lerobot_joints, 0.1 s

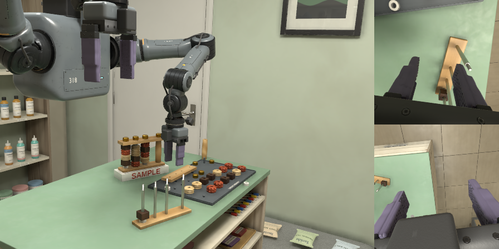R joints -30 146 25 79 -81 49 111, 511 -428 515, 0 0 -100, 0 -100 0, 94. L joints 99 30 -118 122 -66 -5 67, 363 129 175, 0 -1 -100, 92 -39 1, 52. Torso joints 660. Base. Camera 926 -977 563, -41 89 -20, 90 43 4
{"right_j1.pos": -29.9, "right_j2.pos": 146.4, "right_j3.pos": 25.3, "right_j4.pos": 78.7, "right_j5.pos": -81.2, "right_j6.pos": 49.2, "right_j7.pos": 110.8, "right_grip.pos": 100, "left_j1.pos": 99.4, "left_j2.pos": 29.6, "left_j3.pos": -117.6, "left_j4.pos": 122.4, "left_j5.pos": -65.9, "left_j6.pos": -5.2, "left_j7.pos": 66.7, "left_grip.pos": 55, "t1.pos": 659.7, "forward.pos": 0.0, "left.pos": 0.0, "turn_left.pos": 0.0}

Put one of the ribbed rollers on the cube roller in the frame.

{"right_j1.pos": -29.9, "right_j2.pos": 146.7, "right_j3.pos": 25.2, "right_j4.pos": 78.5, "right_j5.pos": -81.3, "right_j6.pos": 49.4, "right_j7.pos": 110.5, "right_grip.pos": 100, "left_j1.pos": 101.0, "left_j2.pos": 38.2, "left_j3.pos": -121.4, "left_j4.pos": 124.1, "left_j5.pos": -64.6, "left_j6.pos": -6.2, "left_j7.pos": 59.1, "left_grip.pos": 55, "t1.pos": 658.3, "forward.pos": -0.2, "left.pos": -0.2, "turn_left.pos": 0.0}
